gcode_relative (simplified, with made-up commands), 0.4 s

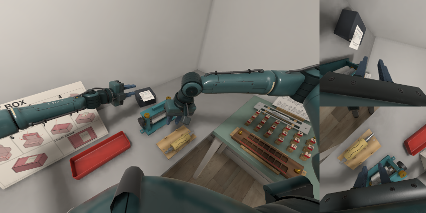R 424 -138 152, 13 18 -98, -2 98 18, 31. L 639 22 197, 59 -75 -28, 17 -22 96, 30. Base. Head -11 43. Camera 111 -17 553, 72 -14 -68, -20 -98 0

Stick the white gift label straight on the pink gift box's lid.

T2 G91 G1 X0.6 Y2.0 Z-55.6 A-0.4 B0.2 C-0.2 S30.5
